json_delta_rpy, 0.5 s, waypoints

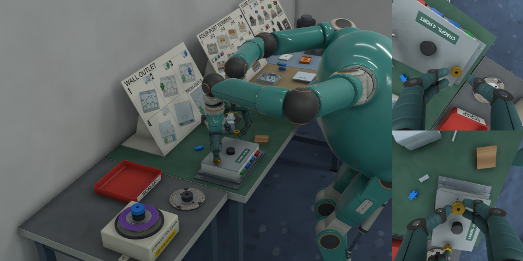R 423 216 93, 1 -1 -100, -100 5 -1, 17, tips 0 -18 145, 12 17 147, -12 15 146. L 469 360 98, 0 1 -100, -18 98 0, 33, tips 0 26 145, 12 -25 147, -12 -24 147. Base. Camera 231 1688 955, 19 -85 -50, -98 -19 -5

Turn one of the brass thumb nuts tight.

{"right": {"position": {"x": 2.1, "y": 10.5, "z": 0.5}, "rotation": {"roll": 0.3, "pitch": -0.4, "yaw": 0.6}, "grip": 0.01, "thumb": {"thumb_x": 0.0, "thumb_y": 8.2, "thumb_z": -3.1}, "index": {"index_x": 0.0, "index_y": -7.4, "index_z": -2.7}, "middle": {"middle_x": 0.0, "middle_y": -6.3, "middle_z": -2.0}}, "left": {"position": {"x": 0.0, "y": -0.1, "z": 0.1}, "thumb": {"thumb_x": 0.0, "thumb_y": -0.2, "thumb_z": 0.4}, "index": {"index_x": 0.0, "index_y": 0.1, "index_z": 0.1}, "middle": {"middle_x": 0.0, "middle_y": 0.1, "middle_z": 0.1}}, "base": {"forward": 0.0, "left": 0.3, "turn_left": 0.0}}
